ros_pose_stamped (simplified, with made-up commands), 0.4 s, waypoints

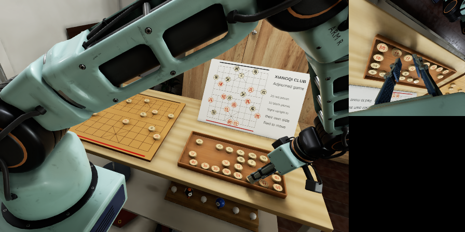R 365 -413 825, 27 27 -93, -70 72 0, 35. Base. Camera -115 -260 1306, 80 23 -55, 32 -95 6
pose: {position: {x: 0.3646, y: -0.4127, z: 0.8246}, orientation: {x: -0.369, y: 0.909, z: 0.074, w: 0.177}}
gripper: {position: 0.0354}
base: {forward: 0.0000, left: 0.0000, turn_left: 0.000}

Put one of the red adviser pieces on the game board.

pose: {position: {x: 0.3664, y: -0.4107, z: 0.8208}, orientation: {x: -0.368, y: 0.910, z: 0.072, w: 0.177}}
gripper: {position: 0.0134}
base: {forward: -0.0001, left: -0.0002, turn_left: 0.000}
